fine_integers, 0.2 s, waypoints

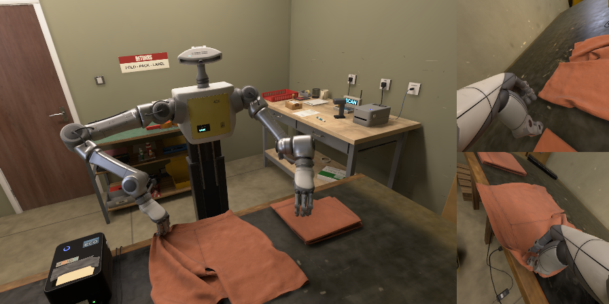R 455 -355 45, -10 -3 -99, 83 55 -10, 0, tips 19 52 132, 27 62 138, 5 58 135, -12 52 132. L 723 129 175, 5 -6 -100, -86 50 -7, 49, tips 13 -18 134, 25 -83 135, 7 -83 135, -11 -84 131. Base. Camera 1349 -341 768, -86 30 -42, 36 93 -8
45472,-35499,4500,-14516,-27052,1150,0,1895,5186,13192,2703,6247,13759,493,5787,13533,-1169,5194,13186,72328,12873,17536,-15533,27126,-1188,4854,1328,-1831,13398,2492,-8284,13501,659,-8326,13526,-1146,-8364,13116,0,0,0

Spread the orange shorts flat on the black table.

45286,-35427,4500,-13441,-27595,1615,0,2325,8511,11083,1917,3066,12228,578,4486,12784,-1165,5146,13166,74913,14021,16536,-15365,27512,-1355,4894,1339,-1794,13399,2485,-8160,13500,653,-8202,13517,-1143,-8379,13118,0,-5,-2
